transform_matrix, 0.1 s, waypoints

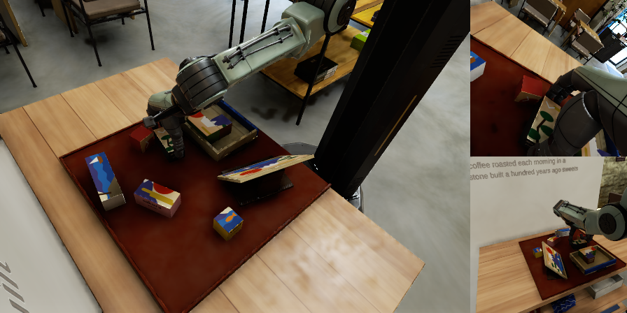R 628 143 53, 0 0 -100, 30 -95 0, 92, tips 19 0 148, 30 112 150, 8 112 150, -13 48 80. Base. Camera 667 674 591, -26 -61 -75, -96 28 10
matrix: 0.954 0.301 0.002 0.628 0.301 -0.954 -0.001 0.143 0.002 0.001 -1.000 0.053; gripper: 0.092; thumb: 0.019 0.000 0.148; index: 0.030 0.112 0.150; middle: 0.008 0.112 0.150; ring: -0.013 0.048 0.080
base: 0.000 0.000 0.000

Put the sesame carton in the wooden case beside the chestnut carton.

matrix: 0.951 0.309 0.000 0.628 0.309 -0.951 0.003 0.143 0.001 -0.003 -1.000 0.053; gripper: 0.081; thumb: 0.019 0.007 0.148; index: 0.030 0.104 0.150; middle: 0.008 0.107 0.150
